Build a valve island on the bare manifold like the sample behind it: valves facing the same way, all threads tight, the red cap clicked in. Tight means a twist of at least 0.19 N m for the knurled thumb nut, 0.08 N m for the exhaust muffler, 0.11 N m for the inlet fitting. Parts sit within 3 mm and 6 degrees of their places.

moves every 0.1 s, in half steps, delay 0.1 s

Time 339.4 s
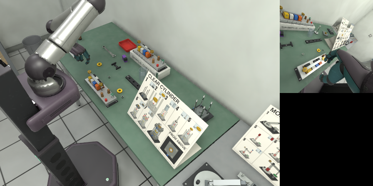C548 R413693491502600499596497473050t515514624i524579625m506579625r490540566l479540559e451593468

hold
hold
hold
hold
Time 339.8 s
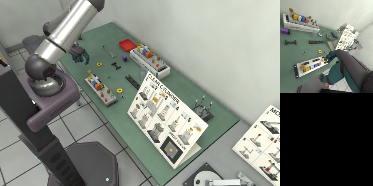C548 R413693489502600498598497480050t515514624i524579625m506579625r490540566l479539560e451592468

hold
hold
hold
hold
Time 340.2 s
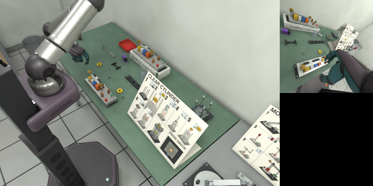C548 R413693489502600498598497480050t515514624i524579625m506579625r490540566l479539560e451592468

hold
hold
hold
hold
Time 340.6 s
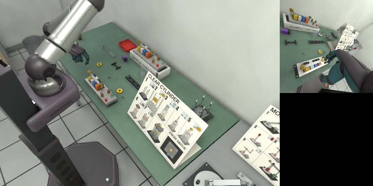C548 R413693489502600498598497480050t515514624i524579625m506579625r490540566l479539560e451592468

done
